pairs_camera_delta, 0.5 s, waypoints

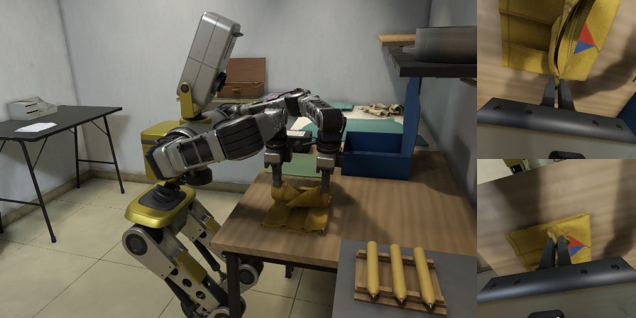R 120 71 1130, 8 90 43, 32 -43 85, 7. L 255 83 1082, 4 90 44, 32 -43 85, 8. Base. Camera 1307, -4 -94 -34

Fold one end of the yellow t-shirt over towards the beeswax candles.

R: position x=-7 y=+32 z=-11 rotation rx=+2.2 ry=+0.2 rz=-0.7 grip=+1 | L: position x=-6 y=+33 z=-11 rotation rx=+2.1 ry=+0.2 rz=-0.9 grip=-1 | base forward=+0 left=+0 turn_left=+0.0
